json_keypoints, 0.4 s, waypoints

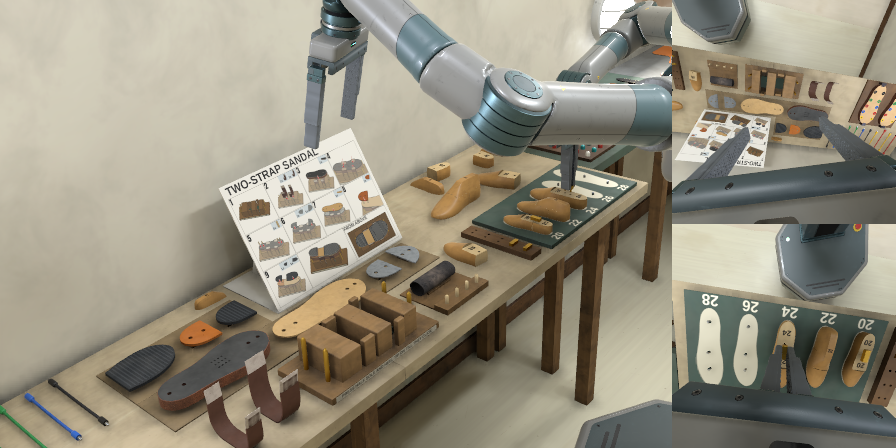R 382 -298 57, 0 0 -100, 30 95 0, 9. L 623 500 490, 20 0 -98, 0 100 0, 128. Base. Camera -22 1701 1001, 42 -78 -46, -89 -44 -8
{"right": {"points": [381.6, -297.8, 177.0, 377.3, -311.4, 57.0, 385.9, -283.9, 57.0]}, "left": {"points": [599.0, 500.5, 607.4, 623.1, 574.2, 489.6, 623.0, 426.2, 490.0]}, "base": [0.0, 0.0, 0.000]}

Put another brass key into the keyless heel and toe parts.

{"right": {"points": [381.5, -297.4, 163.6, 378.5, -306.8, 43.6, 384.4, -287.7, 43.6]}, "left": {"points": [599.5, 500.0, 607.7, 622.9, 574.2, 490.1, 622.8, 426.2, 489.8]}}
